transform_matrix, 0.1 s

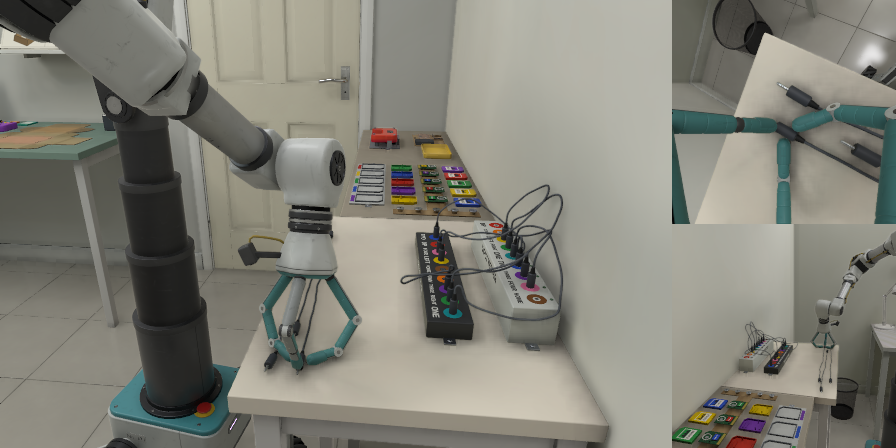R 430 -323 -16, 2 -35 -94, -5 93 -35, 18, tips 0 -15 168, 15 8 167, -13 7 167. Base. Camera 611 -817 426, -24 90 -38, 97 25 0
matrix: -0.999 -0.047 0.021 0.430 -0.051 0.934 -0.352 -0.323 -0.003 -0.353 -0.936 -0.016; gripper: 0.018; thumb: 0.000 -0.015 0.168; index: 0.015 0.008 0.167; middle: -0.013 0.007 0.167
base: 0.000 0.000 0.000

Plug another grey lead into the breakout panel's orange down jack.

matrix: -0.999 -0.047 0.021 0.430 -0.051 0.934 -0.355 -0.325 -0.003 -0.356 -0.935 -0.017; gripper: 0.011; thumb: 0.000 -0.013 0.167; index: 0.011 0.006 0.167; middle: -0.009 0.005 0.168
